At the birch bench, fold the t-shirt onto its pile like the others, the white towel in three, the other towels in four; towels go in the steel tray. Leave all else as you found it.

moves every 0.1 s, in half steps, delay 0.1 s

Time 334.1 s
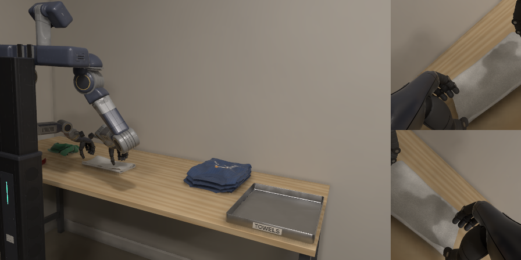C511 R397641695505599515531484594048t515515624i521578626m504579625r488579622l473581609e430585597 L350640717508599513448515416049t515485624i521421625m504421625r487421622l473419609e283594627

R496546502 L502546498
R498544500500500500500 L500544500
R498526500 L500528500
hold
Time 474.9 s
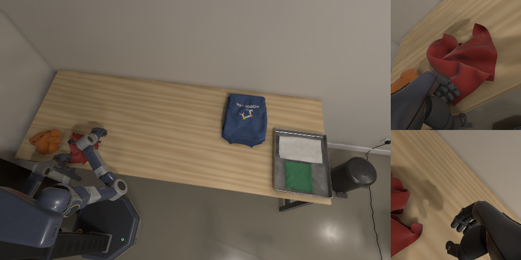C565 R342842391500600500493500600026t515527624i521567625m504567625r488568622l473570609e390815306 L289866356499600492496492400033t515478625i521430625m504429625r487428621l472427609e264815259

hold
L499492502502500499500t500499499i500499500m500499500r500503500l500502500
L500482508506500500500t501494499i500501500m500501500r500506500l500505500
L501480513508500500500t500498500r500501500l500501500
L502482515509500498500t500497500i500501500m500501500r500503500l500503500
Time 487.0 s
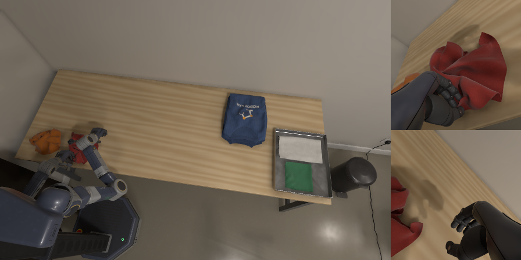C565 R342842391500600500493500600026t515527624i521567625m504567625r488568622l473570609e390815306 L292866364500600500503500400006t515464625i521438625m504448626r487452622l472450609e263818265

Lt500495499i500501500m500501500r500497500l500497500
L499506498t501491497i500505499m500503499r500497500l500498500
Lt501488495i500507498m500505498
L499506498t501487495i500506498
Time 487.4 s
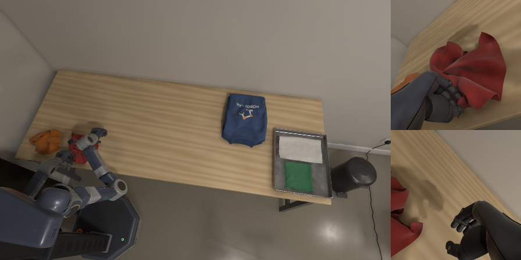C565 R342842391500600500493500600026t515527624i521567625m504567625r488568622l473570609e390815306 L292866364500600500503500400001t515460625i521440625m504449625r487451622l472449609e263818265

L499508496m501504499
Lm501504499
hold
hold
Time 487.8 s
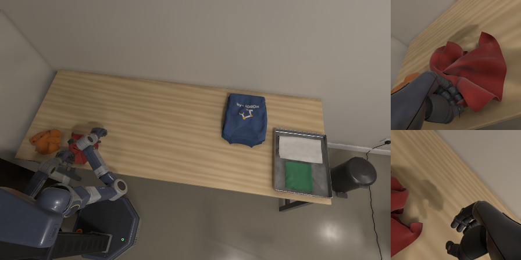C565 R342842391500600500493500600026t515527624i521567625m504567625r488568622l473570609e390815306 L292866364499600500503500400000t516459624i521442624m504450625r487450622l472449609e263818265

L499508496
hold
L499510496
hold
L499508496
hold
Lt500489496
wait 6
L499510496
hold
L499508496
hold
hold
hold
hold
R477514502504504499500
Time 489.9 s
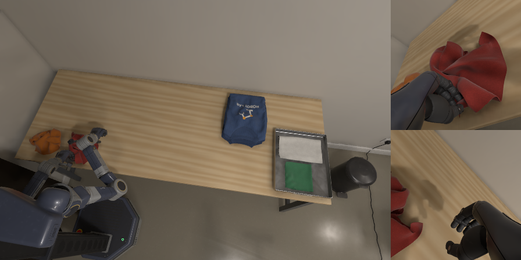C565 R342842391500600500493500600026t515527624i521567625m504567625r488568622l473570609e390815306 L292866364499600500503500400000t516459624i521442624m504450625r487450622l472449609e263818265

R455528506506504500500
R446534506508504500500
R450534507508504500500
R458534503506504500500
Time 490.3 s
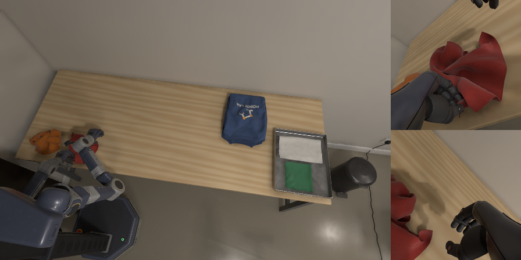C565 R332849393500600505497495600026t515527624i521567625m504567625r488568622l473570609e385817307 L292866364500600500503500400000t516459624i521442624m504450625r487450622l472449609e263818265

R468534501
R479532500502500501500e493502502
R485532500e498502499
R492530498e497502495
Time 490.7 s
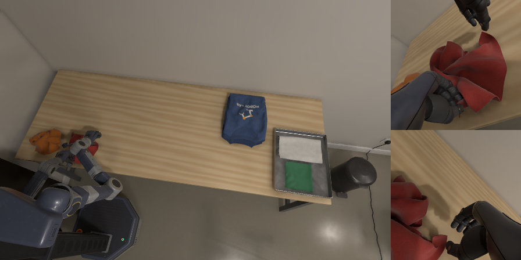C565 R327856393500600507498493600026t515527624i521567625m504567625r488568622l473570609e382817307 L292866364500600500503500400000t516459624i521442624m504450625r487450622l472449609e263818265

R497528497
R499526498
R499524496
R499514498
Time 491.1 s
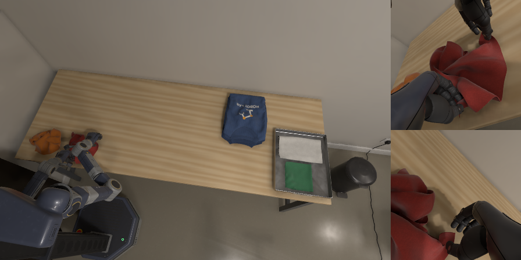C565 R327862393500600507498493600026t515527624i521567625m504567625r488568622l473570609e381818305 L292866364500600500503500400000t516459624i521442624m504450625r487450622l472449609e263818265

hold
R499500498
hold
Rt500503500i500497500m500496500r500495500l500496500
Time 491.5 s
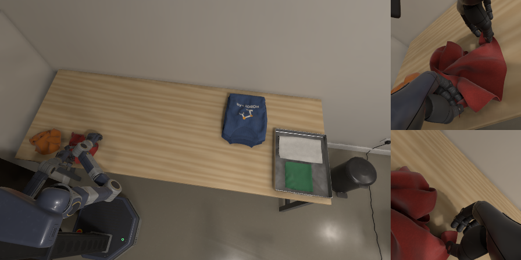C565 R327863393500600507498493600026t515527624i521567625m504567625r488568622l473570609e381818305 L292866364500600500503500400000t516459624i521442624m504450625r487450622l472449609e263818265

Rt500504500i500496500r500494500l500495500
Rt500504500m500496500r500494500l500495500
Rt500504500i500496500m500496500r500494500l500495500
Rt500503500i500496500m500496500r500494500l500495500
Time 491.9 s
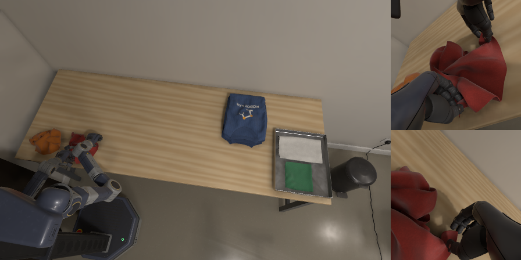C565 R327863393500600507498493600017t515531624i521563625m504562625r488561622l472564609e381818305 L292866364500600500503500400000t516459624i521442624m504450625r487450622l472449609e263818265

Rt500503500i500496500m500496500r500494500l500495500
Rt500504500i500496500m500495500r500494500l500495500
Rt500504500i500496500m500496500r500494500l500495500
Rt500504500i500496500m500495500l500495500
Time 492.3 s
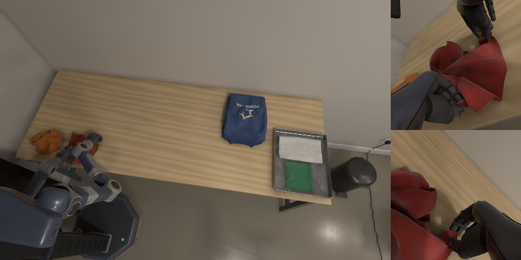C565 R327863393500600507498493600007t515535624i521558625m504557625r487553622l472558609e381818305 L292866364500600500503500400000t516459624i521442624m504450625r487450622l472449609e263818265

Rt500504500i500496500m500495500l500495500
Rt500504500i500496500m500495500r500498499l500495500
Rt500504500i500495500m500495500r500496499l500494500
Rt500504500i500495500m500495500
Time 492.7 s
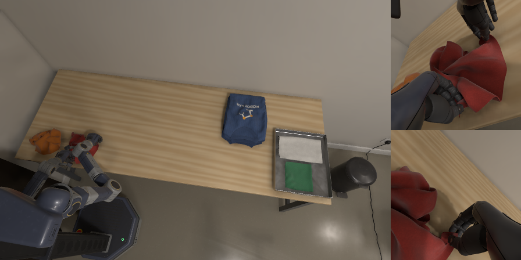C565 R327863393500600507498493600000t515539624i521554626m504551625r487550621l472552609e381818305 L292866364500600500503500400000t516459624i521442624m504450625r487450622l472449609e263818265

Rt499505500i500495500m500495500
Rt500506500i500494499
Rt500508499
Rt500508497i499495498m500497498
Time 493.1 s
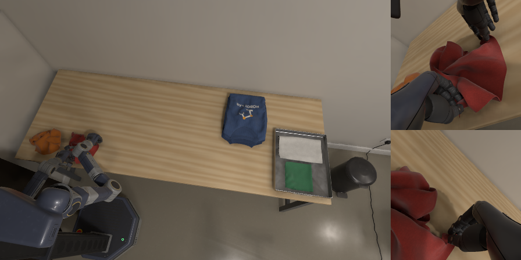C565 R327863393500600507498493600000t515539626i522551626m504549627r487547621l472549609e381818305 L292866364500600500503500400000t516459624i521442624m504450625r487450622l472449609e263818265

Rt501512495i499493497m500495497
Rt501515494i498491496m500494497
hold
hold
Ri499491497
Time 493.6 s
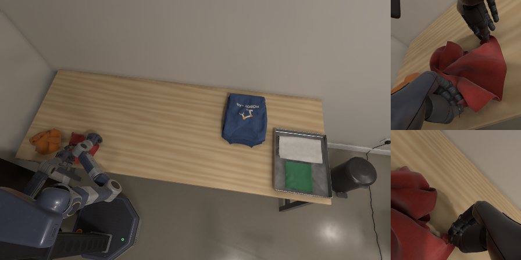C565 R327863393500600507498493600000t514540625i521551626m503548626r487547621l472549609e381818305 L292866364500600500503500400000t516459624i521442624m504450625r487450622l472449609e263818265

hold
hold
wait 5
R500500500
R501500502
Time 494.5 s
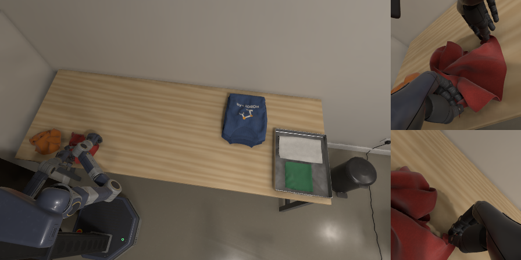C565 R327863393500600507498493600000t514539625i521551626m503548626r487547621l472549609e381818305 L292866364500600500503500400000t516459624i521442624m504450625r487450622l472449609e263818265

hold
hold
hold
R501490498500502500500 L499498498
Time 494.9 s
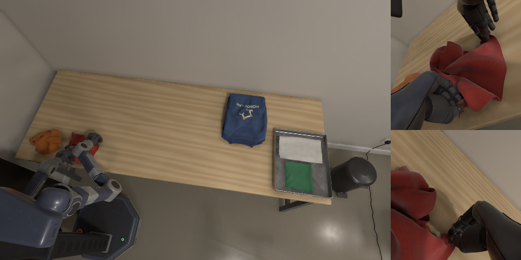C565 R327863393500600507498493600000t514539625i521551626m503548626r487547621l472549609e381818305 L292866364500600500503500400000t516459624i521442624m504450625r487450622l472449609e263818265

R503482497502504501500 L500486500501502498500
R505476497502504501500 L501476504
R507476496500504500500 L500472506502502499500
R514474496500504500500 L502468509504504501500
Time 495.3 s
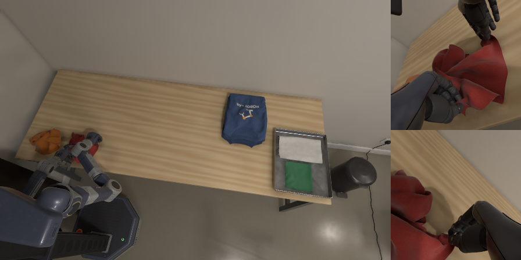C565 R328859393500600507501493600000t514539625i521551626m503548626r487547621l472549609e381818305 L292862365500600501501501400000t516458624i521442624m504449626r487450622l472449609e262818266

R518470497502506501500 L502466515504504499500
R522466496502506499500 L501462519504504499500
R526466497502506499500e509498496 L502460523504506499500
R528464497502506501500e512498495 L502460523504506499500
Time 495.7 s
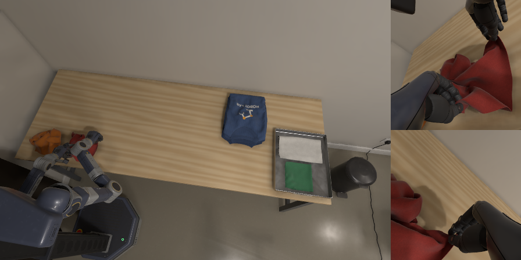C565 R333852393501600509505491599000t514539625i521551626m503548626r487547621l472549609e383818303 L293854369501600504498504400000t516458624i521442624m504449626r487450622l472449609e261820270

R526464497504506501500e508500494 L501460525506506500500
R526464497504506499500 L503460526506504500500
R528462496502508499500 L502458523506504500500
R528460497502508499500 L502456523506506500500
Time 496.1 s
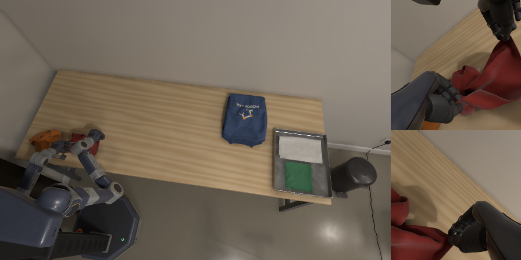C565 R339844393501599512510488599000t514539625i521551626m503548626r487547621l472549609e384818302 L293845375501600509494509401000t516458624i521442624m504449626r487450622l472449609e259823278

R528458497504506499500 L503456526506506500500
R528454497507504498500 L504452528507504498500
R529450500509506498500 L504450528509504498500
R531448501509506498500e515492506 L504448528509504498500
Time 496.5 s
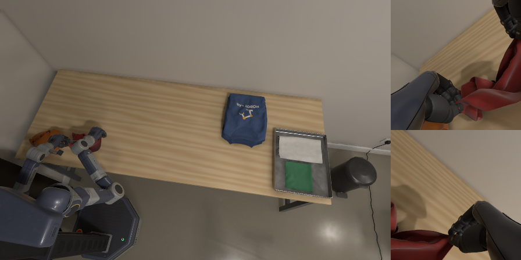C565 R345834393502599516514484598000t514539625i521551626m503548626r487547621l472549609e385818301 L294835382502599514490514401000t516457624i521442624m504449626r487450622l472449609e256825289

R529448500507504498500 L507448527509504498500
R529448500507506498500 L507446527511502499500
R529448500509506498500 L506448529511502499500
R529446500509506498500 L504448528509504498500
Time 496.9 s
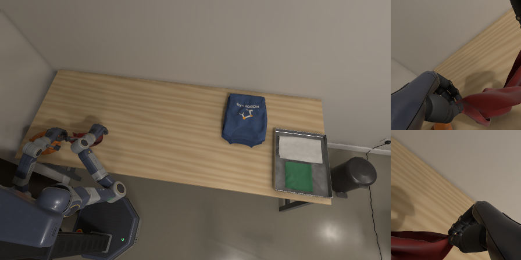C565 R352822394504597522518478596000t514539625i521551626m503548626r487547621l472549609e388816303 L296824389503598521488521403000t516457624i521442624m504449626r487450622l472449609e253825301

R527446499509506498500 L504446528509504498500
R525444499509504498500 L505444526509504498500
R525444501509504498500e521482523 L504444524509504498500
R520442502509506498500e521478527 L503442520511502499500
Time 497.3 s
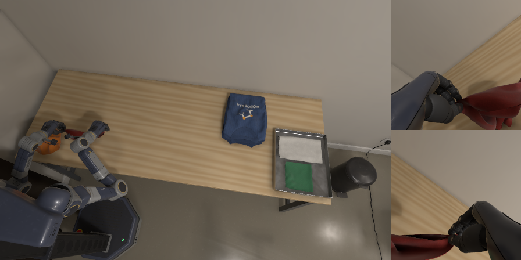C565 R358810394506596528521471593000t514539625i521551626m503548626r487547621l472549609e392814306 L297812395505596527486528405000t516457624i521442624m504449626r487450622l472449609e251822314

R516440501509506496500e517478530 L503440518511502499500
R515438500509504496500e514478531 L505438518511502497500
R514436502509504496500e516478532 L503436518511502497500
R513436504511504497500e514474531 L504436516511502499500
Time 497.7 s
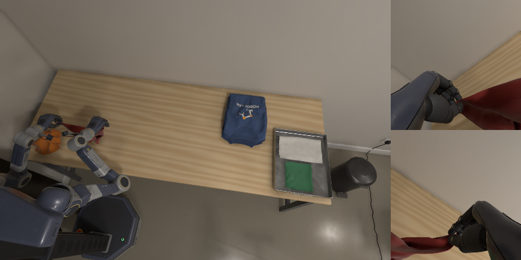C565 R362797395509593535524464590000t514539625i521551626m503548626r487547621l472549609e395809313 L298798400507594535485535408000t516457624i521442624m504449626r487450622l472449609e250818326

R514438502511504497500e514474531 L504438516511502499500e494472557
R514438502509504496500e514472533 L504438516511502497500
R512442501509504498500e512472530 L502442515509502496500
R506464500506502500500 L502464509
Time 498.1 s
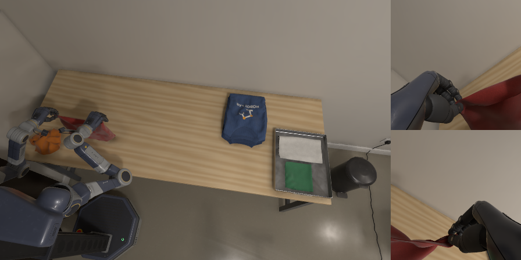C565 R365783397512590541526457586000t514539625i521551626m503548626r487547621l472549609e398803320 L299785404509590542484543411000t516457624i521442624m504449626r487450622l472449609e249812337

L499488502502500501500
L501498498
R499498498
hold
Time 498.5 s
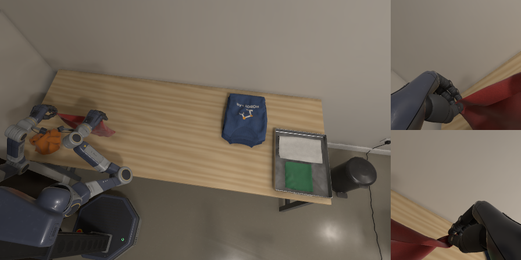C565 R365782397512590542526456586000t514539625i521551626m503548626r487547621l472549609e398802320 L299783405508590542484543411000t516457624i521442624m504449626r487450622l472449609e249811338

hold
hold
hold
hold
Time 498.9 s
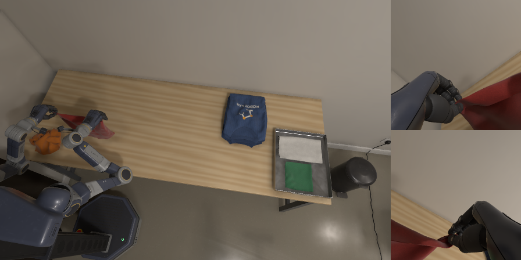C565 R365782397512590542526456586000t514539625i521551626m503548626r487547621l472549609e398802320 L299783405508590542484543411000t516457624i521442624m504449626r487450622l472449609e249811338

hold
hold
hold
hold
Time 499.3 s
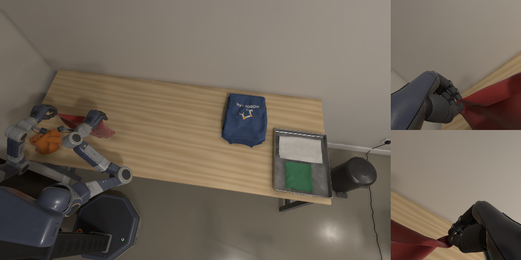C565 R365782397512590542526456586000t514539625i521551626m503548626r487547621l472549609e398802320 L299783405508590542484543411000t516457624i521442624m504449626r487450622l472449609e249811338

hold
L499498498 B503496500
B508488500
B514480500
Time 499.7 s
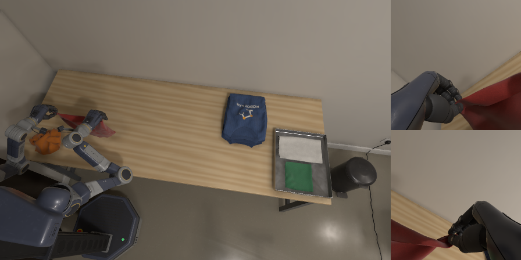C565 R366781398513590542526456586000t514539625i521551626m503548626r487547621l472549609e401802322 L300783406509590543484543411000t516457624i521442624m504449626r487450622l472449609e252811340

B520472499
B525464499
B529458499
B532454499
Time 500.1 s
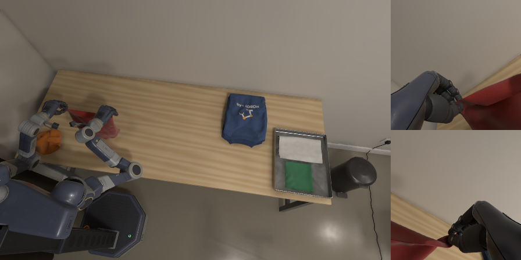C565 R384782406512590542526456586000t514539625i521551626m503548626r487547621l472549609e417802329 L318783415508590542483543411000t516457624i521442624m504449626r487450622l472449609e268811348

B535450499
B537447500
B538445499
B538445499
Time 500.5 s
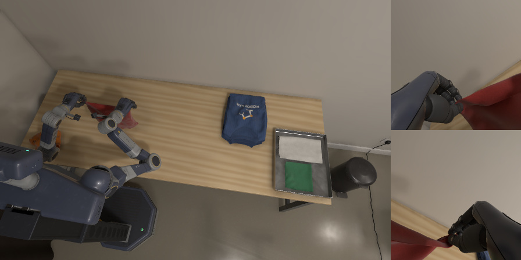C565 R409782418513590542527456586000t514539625i521551626m503548626r487547621l472549609e442802342 L343783427509590542483543411000t516457624i521442624m504449626r487450622l472449609e293811360

B538446499
B536449499
B533452499
B530457499
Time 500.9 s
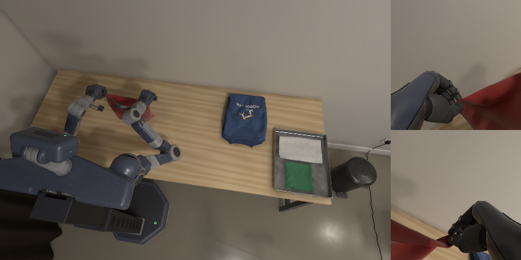C565 R435782431512590542527456586000t514539625i521551626m503548626r487547621l472549609e467802354 L369783439508590542483543411000t516457624i521442624m504449626r487450622l472449609e318811373

B526463499
B521470500
R493496496501500498500 B515478500
R493496496 B510486500
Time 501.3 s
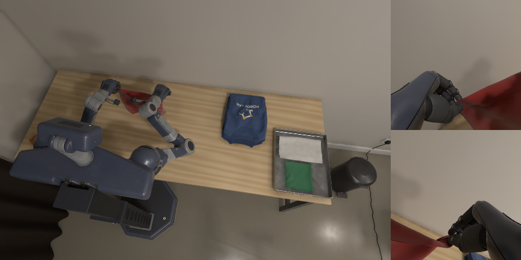C565 R451782438513590542527456586000t514539625i521551626m503548626r487547621l472549609e482802361 L384783447508590542483543411000t516457624i521442624m504449626r487450622l472449609e333811380

hold
hold
hold
hold
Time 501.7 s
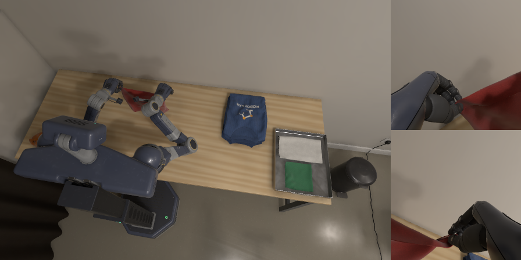C565 R451782438513590542527456586000t514539625i521551626m503548626r487547621l472549609e484802362 L385783447509590542483543411000t516457624i521442624m504449626r487450622l472449609e335811381

hold
hold
hold
hold
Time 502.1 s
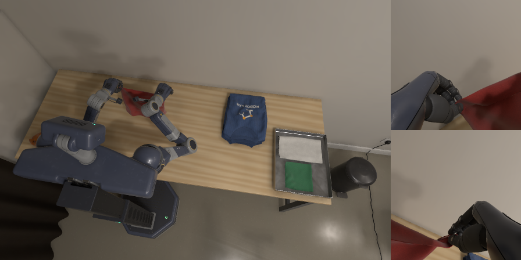C565 R452782439513590542527456586000t514539625i521551626m503548626r487547621l472549609e484802362 L385783448509590542483543411000t516457624i521442624m504449626r487450622l472449609e335811381

hold
hold
hold
hold
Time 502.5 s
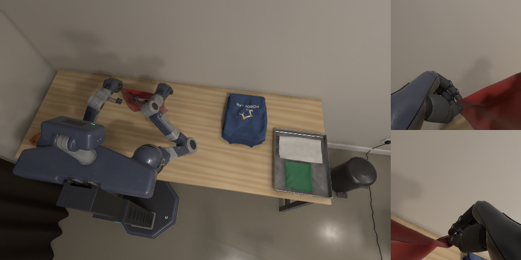C565 R451782439513590542527456586000t514539625i521551626m503548626r487547621l472549609e484802362 L385783447509590542483543411000t516457624i521442624m504449626r487450622l472449609e335811381

R504500514500508506500 L501498517
R506500531501516511500 L503498534499500502500
R506500537501520513500 L503498542
R506502537502520513500 L501498542499498502500
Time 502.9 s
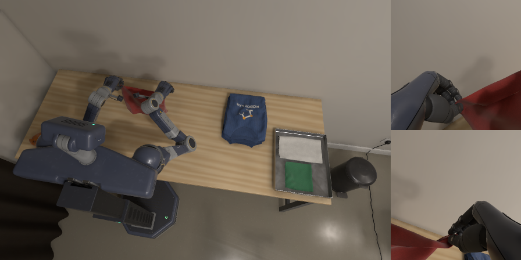C565 R453782444511591541538458583000t514539625i521551626m503548626r487547621l472549609e481801366 L386783454508591542483542411000t516457624i521442624m504449626r487450622l472449609e335809384

R507500535502518513500 L501498540499498502500
R505500533502518513500 L504498538
R507500533502520513500 L504496538499500502500
R507500535502520513500 L502498538499498502500
